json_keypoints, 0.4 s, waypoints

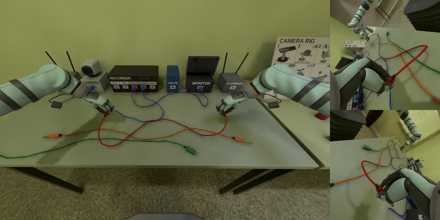R 547 -266 90, 14 0 -99, 1 100 0, 10, tips 13 28 104, 18 50 105, 3 51 105. L 544 274 89, 13 -1 -99, 0 100 -1, 10, tips 12 -26 104, 18 -49 105, 4 -49 106. Base. Head 0 32. Camera 187 6 448, 72 0 -69, 0 -100 0
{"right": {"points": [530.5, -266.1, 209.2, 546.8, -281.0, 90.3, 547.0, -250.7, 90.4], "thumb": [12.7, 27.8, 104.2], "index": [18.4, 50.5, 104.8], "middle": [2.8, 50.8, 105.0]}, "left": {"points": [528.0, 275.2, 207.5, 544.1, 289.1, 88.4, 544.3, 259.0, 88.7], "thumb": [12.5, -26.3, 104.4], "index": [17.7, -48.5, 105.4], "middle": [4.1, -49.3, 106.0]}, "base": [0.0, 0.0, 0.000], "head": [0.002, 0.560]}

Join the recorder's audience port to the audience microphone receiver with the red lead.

{"right": {"points": [533.8, -269.4, 206.6, 549.6, -278.6, 87.6, 549.8, -258.6, 87.8], "thumb": [14.7, 45.7, 97.5], "index": [17.4, 39.1, 100.2], "middle": [3.3, 44.1, 102.3]}, "left": {"points": [530.8, 270.9, 206.4, 547.0, 280.6, 87.5, 547.0, 260.6, 87.6], "thumb": [14.8, -45.4, 97.4], "index": [16.8, -35.3, 99.8], "middle": [4.2, -43.9, 103.8]}, "base": [71.2, -70.4, -0.001]}
